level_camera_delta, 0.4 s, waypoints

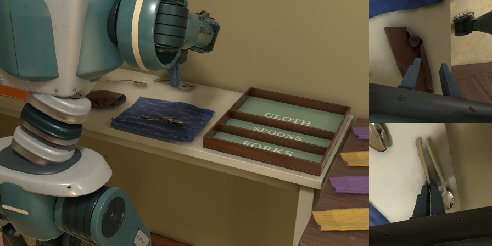R -23 699 1616, 9 99 13, 50 -15 85, 5. L -273 606 1441, 0 100 -1, -72 -1 -70, 36. Base. Camera 719, 0 46 89, 100 -1 0

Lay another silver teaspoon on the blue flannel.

R499491498501500499501 L500500500 B500500500
